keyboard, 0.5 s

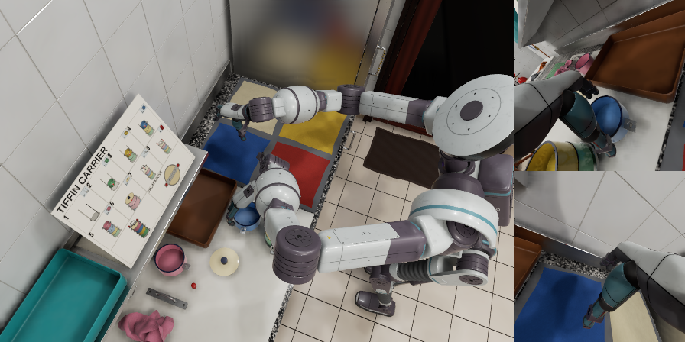R -108 1363 1021, -10 99 8, -76 -13 63, 119, tips 21 -14 152, 30 130 154, 6 130 155. L -38 1447 683, 5 100 -8, 86 0 51, 119, tips 22 14 152, 30 -130 153, 5 -130 155. Base. Camera 1519, 0 86 51, 100 0 0

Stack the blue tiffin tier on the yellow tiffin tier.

L> f22
